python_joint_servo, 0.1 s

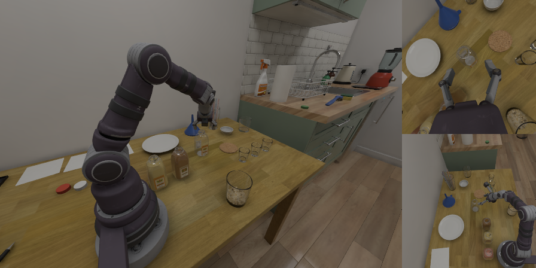R joints 2 26 16 101 -22 24 -32, 320 167 917, 33 53 -78, 84 -54 -1, 65. Camera 47 -262 1155, 45 76 -47, 86 -51 0
arm.servo_j([0.036, 0.462, 0.285, 1.757, -0.387, 0.421, -0.556])
arm.gripper.move(0.065)

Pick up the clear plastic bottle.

arm.servo_j([0.032, 0.545, 0.293, 1.742, -0.445, 0.344, -0.649])
